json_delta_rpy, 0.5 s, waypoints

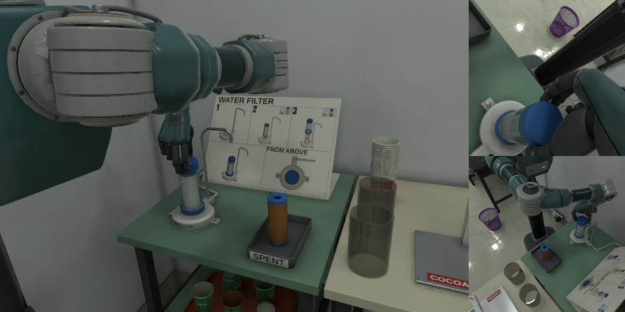R 404 135 166, 11 8 -99, -82 -55 -14, 56, tips 15 7 125, 24 78 126, 6 78 126, -10 41 66, -22 39 59. Camera -128 -504 499, 70 62 -37, 64 -76 -7

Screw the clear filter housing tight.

{"arm": {"position": {"x": 0.5, "y": 2.7, "z": -0.7}, "rotation": {"roll": 0.0, "pitch": 0.3, "yaw": -56.7}, "grip": 0.37, "thumb": {"thumb_x": 2.3, "thumb_y": 39.0, "thumb_z": -8.2}, "index": {"index_x": -1.8, "index_y": -20.3, "index_z": -4.4}, "middle": {"middle_x": -0.9, "middle_y": -20.2, "middle_z": -6.7}, "ring": {"ring_x": 0.0, "ring_y": -0.1, "ring_z": -5.5}, "little": {"little_x": 1.6, "little_y": 0.0, "little_z": -4.2}}}
